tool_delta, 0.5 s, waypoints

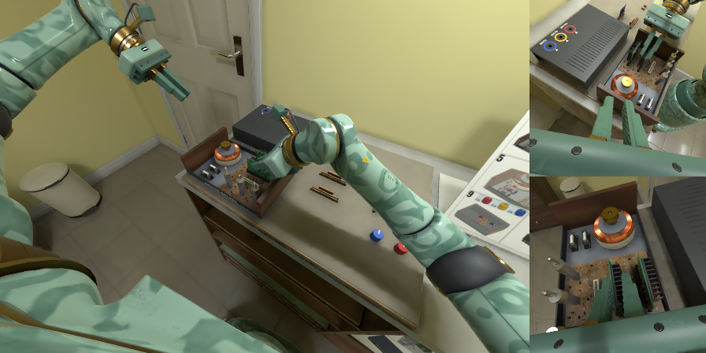R -14 341 338, -60 69 41, 55 -1 83, 13. L -211 215 466, 68 71 -17, -24 0 -97, 14. Base. Head 24 49. Camera 1265, 0 76 65, 100 0 0

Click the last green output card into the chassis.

R492500508500497502487 L500498501499500501500 B500500500
